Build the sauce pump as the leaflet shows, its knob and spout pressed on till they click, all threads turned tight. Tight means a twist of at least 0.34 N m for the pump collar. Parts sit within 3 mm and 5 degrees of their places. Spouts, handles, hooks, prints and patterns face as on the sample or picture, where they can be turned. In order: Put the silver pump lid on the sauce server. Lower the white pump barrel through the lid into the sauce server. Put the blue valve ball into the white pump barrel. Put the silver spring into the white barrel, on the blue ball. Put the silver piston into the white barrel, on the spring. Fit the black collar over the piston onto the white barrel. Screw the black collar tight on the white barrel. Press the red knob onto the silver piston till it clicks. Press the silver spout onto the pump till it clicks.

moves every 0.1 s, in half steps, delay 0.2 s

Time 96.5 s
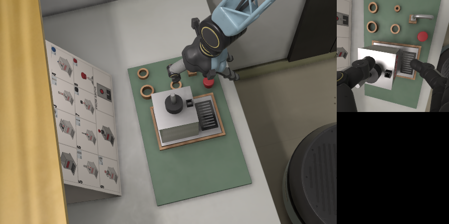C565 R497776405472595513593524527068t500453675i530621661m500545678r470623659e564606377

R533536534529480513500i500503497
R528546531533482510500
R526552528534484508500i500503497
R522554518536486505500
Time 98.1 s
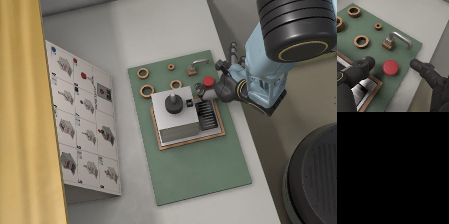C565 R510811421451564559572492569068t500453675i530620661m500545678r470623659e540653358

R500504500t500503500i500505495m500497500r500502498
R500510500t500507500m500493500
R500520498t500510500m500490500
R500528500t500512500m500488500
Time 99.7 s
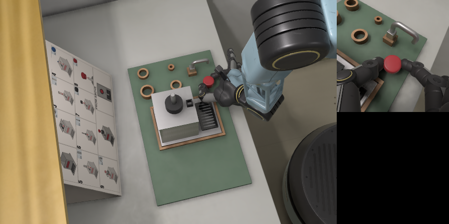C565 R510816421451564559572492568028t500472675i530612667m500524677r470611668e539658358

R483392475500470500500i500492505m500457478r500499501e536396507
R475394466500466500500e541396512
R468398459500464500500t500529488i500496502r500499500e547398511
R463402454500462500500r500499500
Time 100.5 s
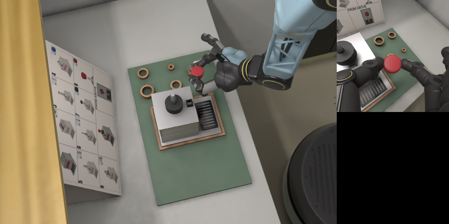C565 R500777408431564536539491592028t500472675i530599675m500524677r470605672e555620362

R447430439498466500500
R452456444500472500500i500498501r500496502
R461490455500480500500
R475520468498488500500m500458479r500497501
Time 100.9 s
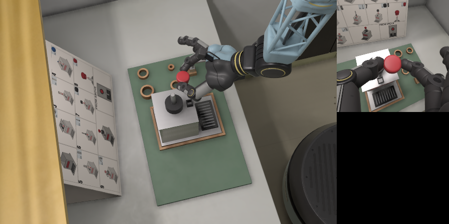C565 R490761394425564518516491598028t500472675i530596676m500524677r470599674e565605364

R487534484498494500500
R497528496
R500514500r500499500
hold
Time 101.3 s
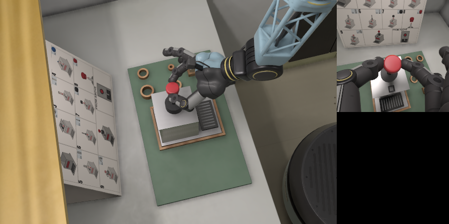C565 R484763387424564510506491599028t500472675i530595676m500524677r470596676e564607365

hold
R500506502
R498512502
R498512500
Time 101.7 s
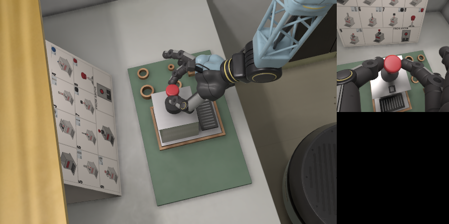C565 R484765387423564510506492599028t500472675i530595676m500524677r470595676e562609366

hold
R502504500
R502504500
hold
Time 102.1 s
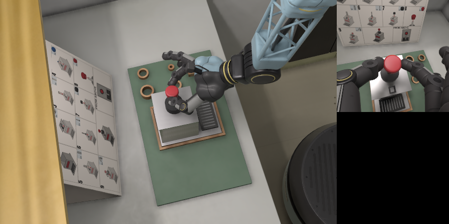C565 R484767387423564510506492599028t500472675i530595676m500524677r470595676e561610366

R500502500
hold
hold
R500506502
R500514502
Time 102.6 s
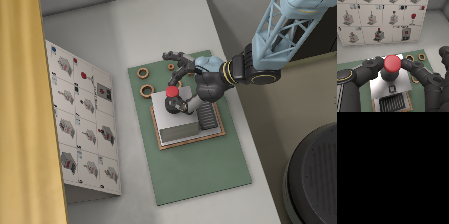C565 R484767387423564510506492599028t500472675i530595676m500524677r470595676e560611366

R500518500
R500520500e488518492
R502524500
R502532500
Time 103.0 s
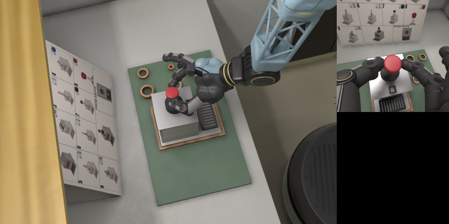C565 R484769387423563510506492599028t500473675i530595676m500524677r470595676e559613366

R500530502m500457478
R500536502t500529488m500455477
hold
R500536500
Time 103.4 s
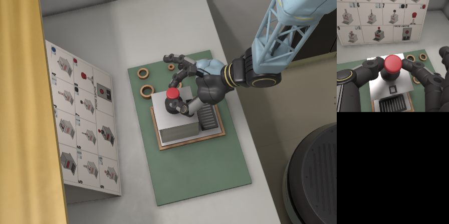C565 R484771387422562510506492600028t500473674i530595676m500524677r470595676e558615365

hold
hold
R500518502501500496500t500515495m500475491
R500504502502500498500t500499500m500499500
R498502502m500500501
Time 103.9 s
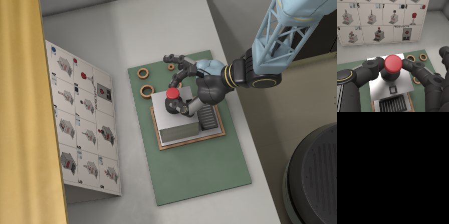C565 R484771387422562510506492599028t500473674i530595676m500525677r470595676e557615365

Rm500501500
Rt500500499
R498502500t500499500
R500498500t500495500i500502499m500504500r500502499
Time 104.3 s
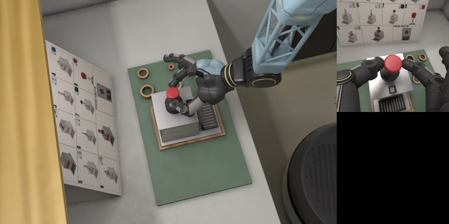C565 R484770387422562510506491599032t500471675i530595676m500527678r470595676e558614365

R500494500t500489501i500515492m500510500r500514492
R500486500t500484501i500520489m500514500r500520489
R500476502500498500500t500490501i500520488m500509500r500518489
R503452507t500496501i500516489r500513491e529458511
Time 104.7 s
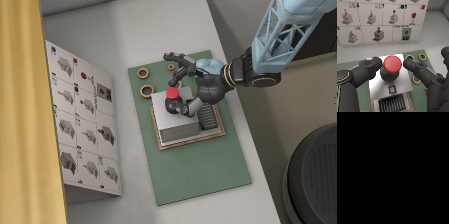C565 R484769387423563510506491599044t500465675i530603672m500533678r470601672e559614365

R505434517498496502500i500510492r500511492e540444519
R511446537498494502500i500507494
R517478558498494502500r500506495
R519516576499492504500i500503497
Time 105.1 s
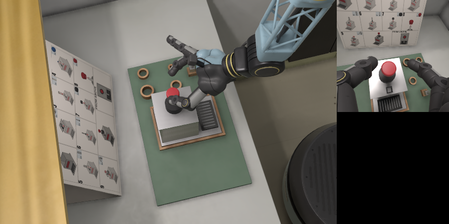C565 R485759389422562508504492600057t500458676i530621660m500539678r470621660e564606367

R523546585497490505500
R527566586497490505500e452566589
R525574587497490507500i500503497r500501499e449578585
R524578581499490506500
